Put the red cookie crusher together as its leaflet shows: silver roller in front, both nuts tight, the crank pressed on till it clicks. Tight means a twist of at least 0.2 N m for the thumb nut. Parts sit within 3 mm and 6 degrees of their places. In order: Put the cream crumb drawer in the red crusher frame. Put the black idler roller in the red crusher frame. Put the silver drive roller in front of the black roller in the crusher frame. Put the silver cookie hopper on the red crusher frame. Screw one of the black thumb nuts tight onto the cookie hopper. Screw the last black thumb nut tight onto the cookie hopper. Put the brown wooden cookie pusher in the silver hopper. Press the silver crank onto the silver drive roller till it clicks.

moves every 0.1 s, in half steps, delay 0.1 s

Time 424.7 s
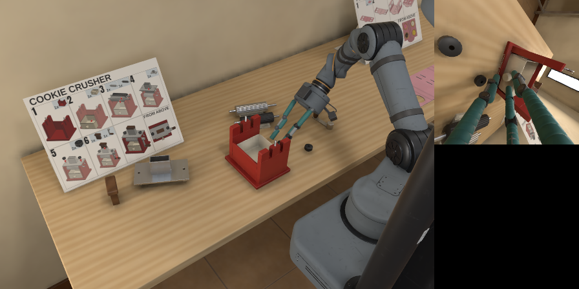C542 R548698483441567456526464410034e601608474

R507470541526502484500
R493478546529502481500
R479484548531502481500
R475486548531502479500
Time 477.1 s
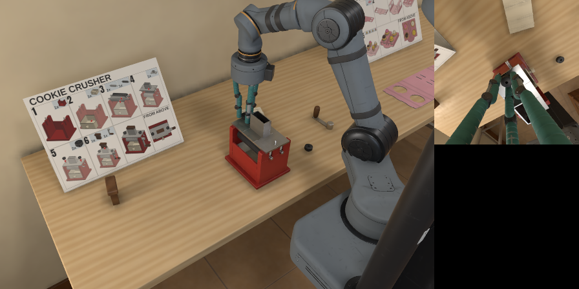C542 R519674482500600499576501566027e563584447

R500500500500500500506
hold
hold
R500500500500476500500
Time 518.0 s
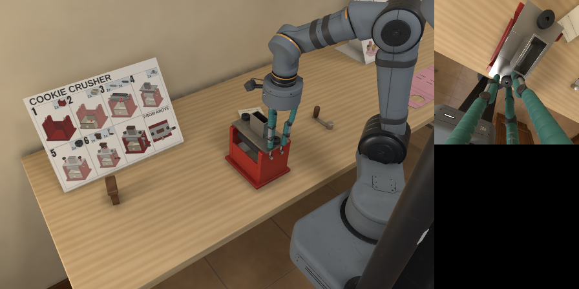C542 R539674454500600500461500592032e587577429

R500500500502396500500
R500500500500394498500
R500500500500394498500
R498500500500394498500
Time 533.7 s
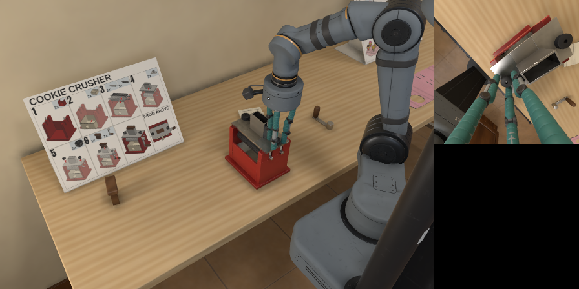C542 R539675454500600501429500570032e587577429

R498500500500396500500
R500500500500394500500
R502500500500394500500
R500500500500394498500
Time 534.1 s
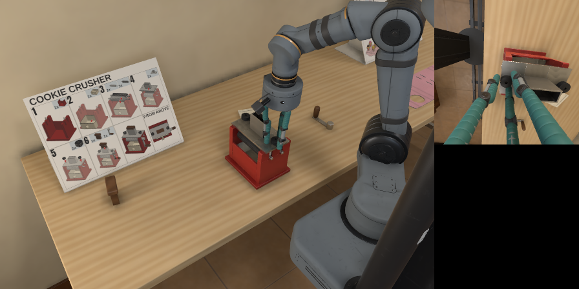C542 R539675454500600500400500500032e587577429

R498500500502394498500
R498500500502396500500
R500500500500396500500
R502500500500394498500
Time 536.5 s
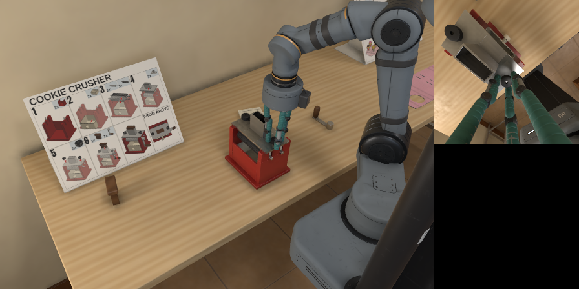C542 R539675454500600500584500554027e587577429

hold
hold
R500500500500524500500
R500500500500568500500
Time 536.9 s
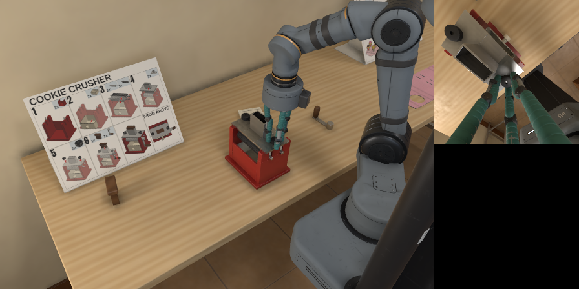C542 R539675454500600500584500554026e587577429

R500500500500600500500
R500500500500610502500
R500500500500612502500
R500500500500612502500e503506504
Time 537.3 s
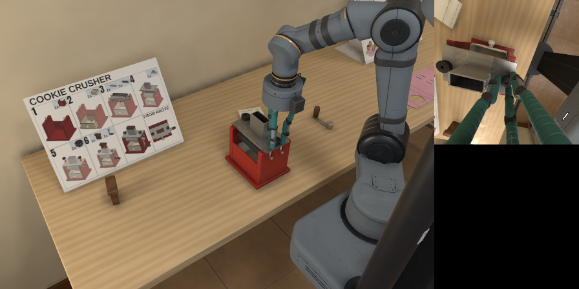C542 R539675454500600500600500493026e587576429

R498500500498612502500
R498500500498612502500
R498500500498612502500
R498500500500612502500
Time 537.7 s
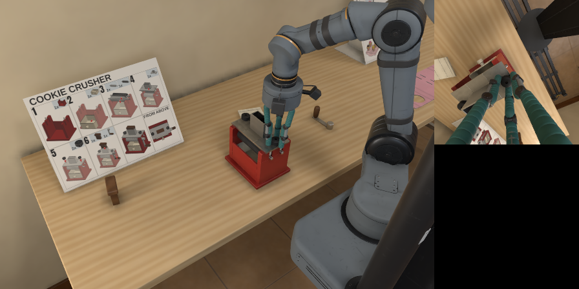C542 R539675454500600500562500422026e587577429

R498500500500612502500
R498500500498612502500
R498500500498610502500
R498500500500612502500
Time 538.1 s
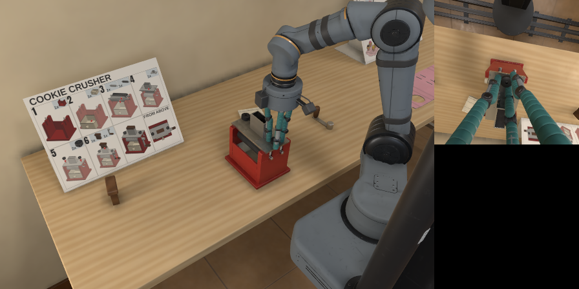C542 R539675454501600500484501401026e587577429

R498500500500612502500
R500500502500612502500
R500500502501612504500
R500500502501610504500
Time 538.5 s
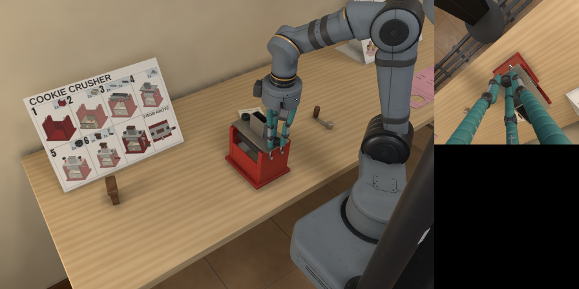C542 R539675454501600500416501445026e586577430

R500500502500610502500
R500500502500612502500
R500500502500612502500
R500500502500612502500
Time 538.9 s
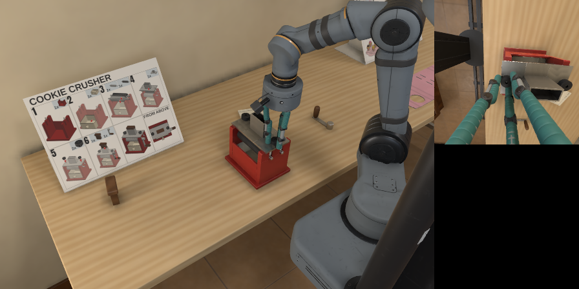C542 R539675454500600500403500525026e587576429

R500500500500612502500
R500500500500612502500e504504499
R500500500498610502500
R500500500498610502500
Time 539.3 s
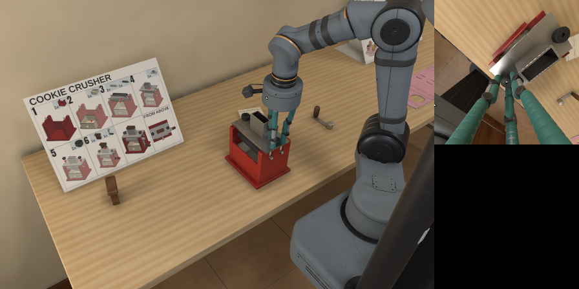C542 R539675454501600501453500588026e587577429

R500500500500588502500
R500500500500544500500
hold
hold
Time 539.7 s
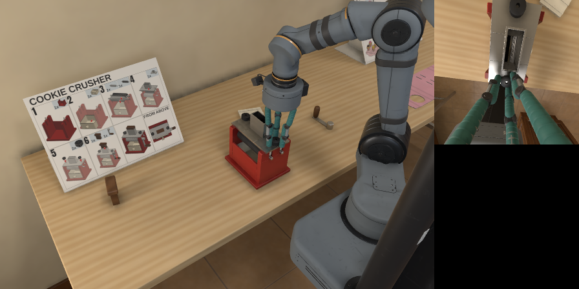C542 R539675454500600501510499599026e587577429

R500500500500530500500
R500500500500554500500
R500500500500542500500
hold
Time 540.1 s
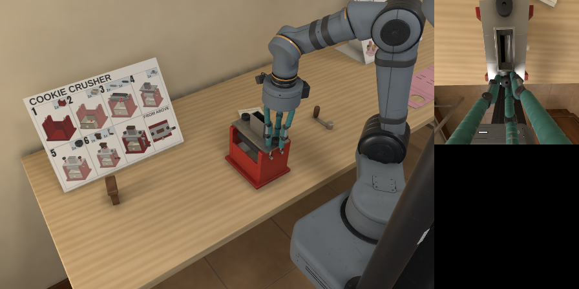C542 R539675454500600500530499595026e587577429

hold
hold
R500500500500500500514
R500500500500500500507
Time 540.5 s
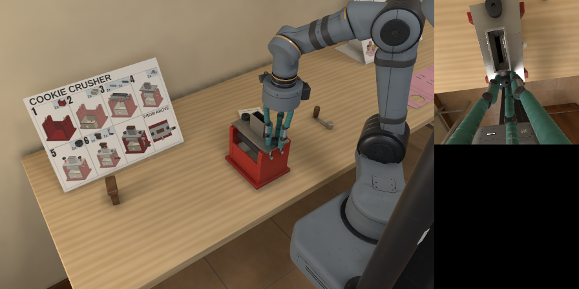C542 R539675454500600500536499593025e587577429

hold
hold
R500500500500476500500
R500500500500432500500
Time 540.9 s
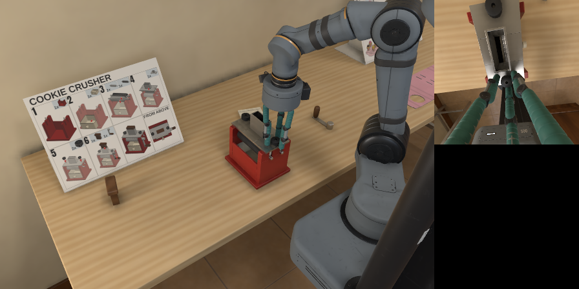C542 R539675454500600500535499594033e587577429

R500500500500400500500
R500500500500388500500
R500500500500388498500
R500500500502388498500
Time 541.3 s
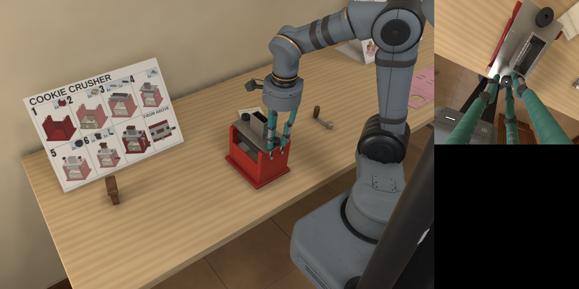C542 R539675454500600500464500593033e587577429

R498500502502388500500
R500500500500390500500
R500500500500390498500
R500500500500388498500
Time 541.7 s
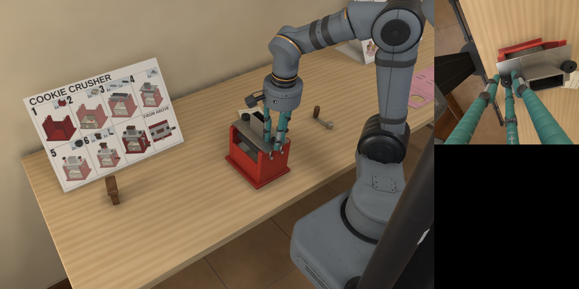C542 R539675454500600501407500537033e587577429

R500500500500412500500
R500500500500458500500
hold
hold
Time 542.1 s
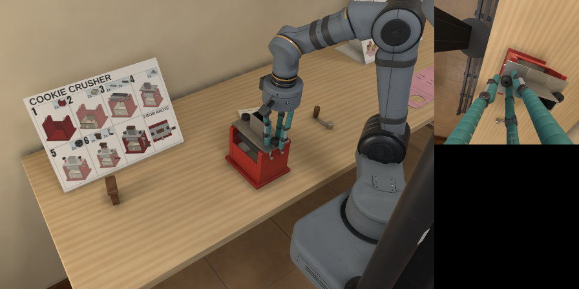C542 R539675454500600501401500487033e587577429

R500500500500500500485
hold
hold
hold
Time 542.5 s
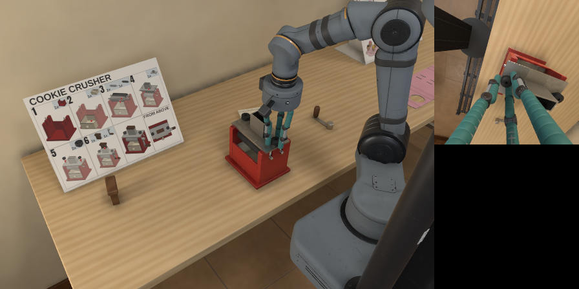C542 R539675454500600501401500486026e587577429

hold
hold
R500500502500516500500
R500500502500544500500
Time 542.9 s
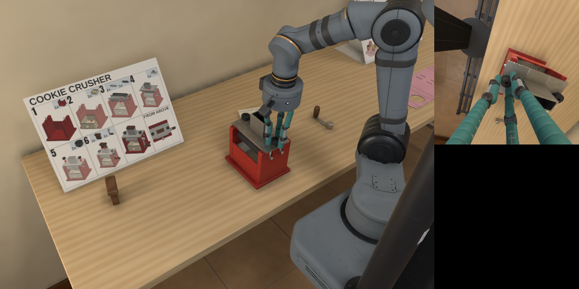C542 R539675454500600501401500488025e587577429

R500500502500550500500
R500500502500528500500
hold
hold
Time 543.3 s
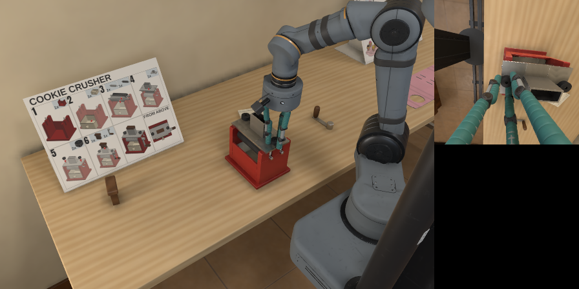C542 R539675454501600500401501511026e586577429

R500500500500504500514
R500500500500502500506
hold
hold
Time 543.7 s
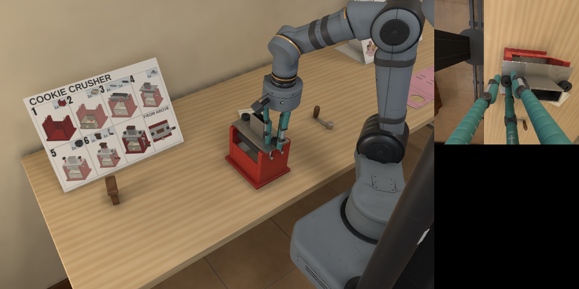C542 R539675454501600500401501512031e586577429

hold
hold
R500476500
R498448500500500502500
R488422498499498506500
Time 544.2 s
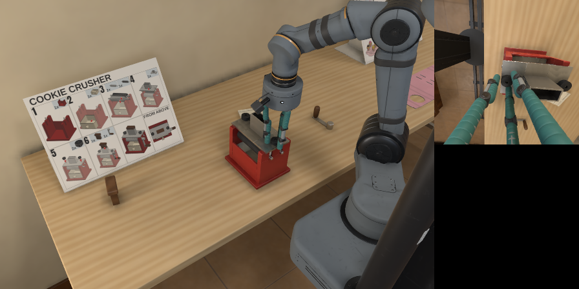C542 R539673454500600500401500512032e587576429

R471410494496494511540
R438426490494490513540
R407456486494488515540
R388486483495488517540
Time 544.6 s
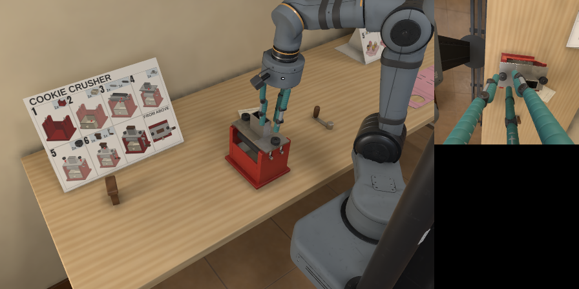C542 R532656453493600498401493509039e589576427

R386502482495488519540e445512523
R388512481495488521538
R388518481495488521500
R386524483497488521500
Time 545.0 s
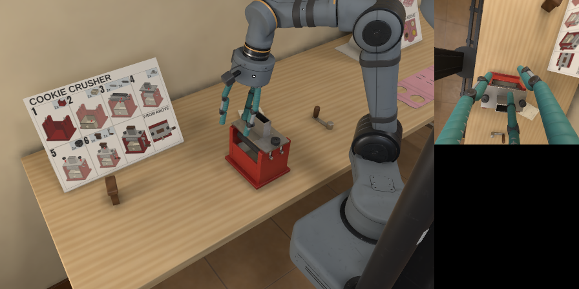C542 R508655449481598493402481501074e577578431

R384530482497488523500
R388532483497488523500
R392534483497488523500
R392536483498490525500
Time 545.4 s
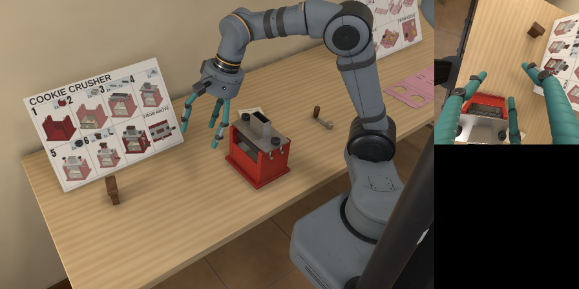C542 R485662445469594488406468493094e563582435

R390538483500490524500
R392540483499490522500
R392542483499490522500
R392544483500490524500
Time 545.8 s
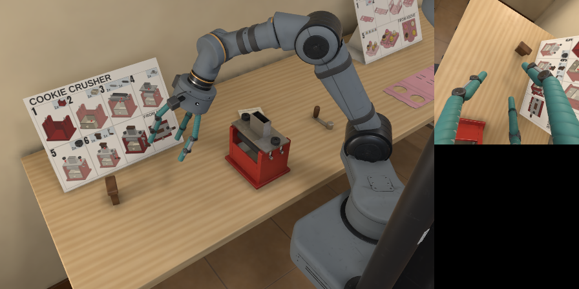C542 R462670441456588484412454486094e549589437

R396544484500490524500
R398546484500490524500e441568509
R400548483500492524500
R412546483501494522500
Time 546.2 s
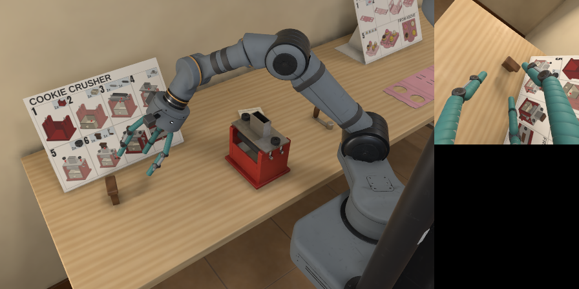C542 R440679438445581479422441480094e535600439

R429540485501494518500
R449530488502496514500
R471520494502498510500
R488508498
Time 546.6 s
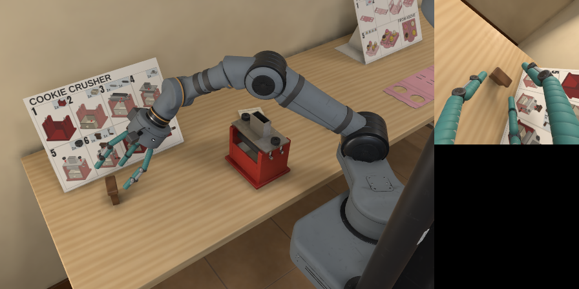C542 R424688435437574477430433476094e525612439

hold
hold
R500502498
hold
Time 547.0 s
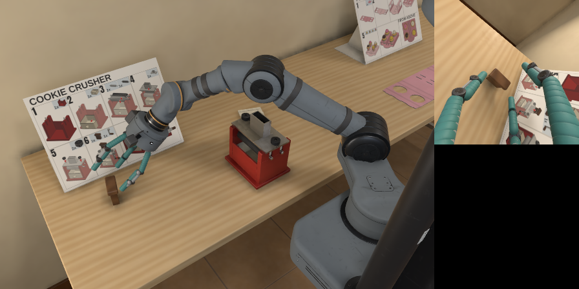C542 R423689435435572477432431475094e525614439

hold
hold
R491510495
R480522491498500500500
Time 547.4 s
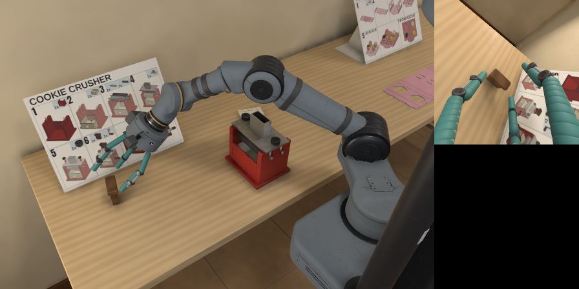C542 R422689434435572477432431476094e525614439

R474528488
R474526492
R483520493
R487514496
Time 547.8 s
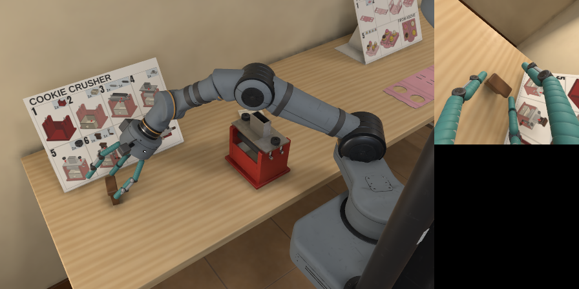C542 R417695432435572476432431476094e520619439

R494508499
hold
hold
R500500500500500500473
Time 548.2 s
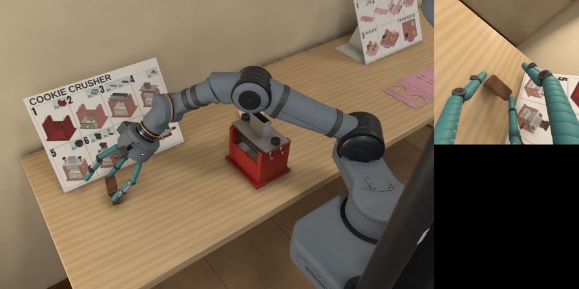C542 R416696432435572476432431476094e518621438

hold
hold
hold
hold
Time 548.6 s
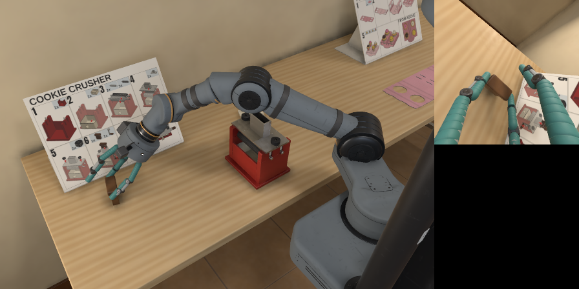C542 R416696432435572476432431476078e518621438

hold
hold
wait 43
R500496500
R500480500
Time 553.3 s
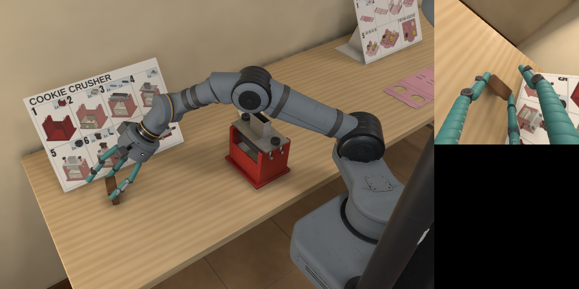C542 R416696432435572476432431476077e518621438

R500464500
R502464500
R502474500
R500486500
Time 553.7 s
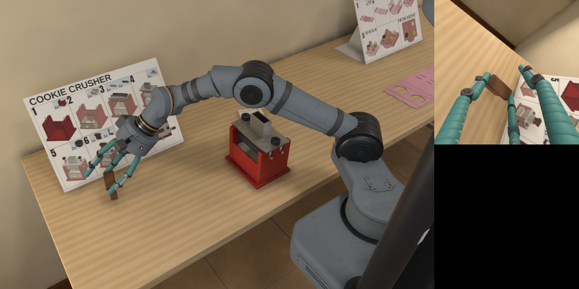C542 R416690432435572476432431476077e519617438

hold
hold
hold
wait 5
R515482504503498493500
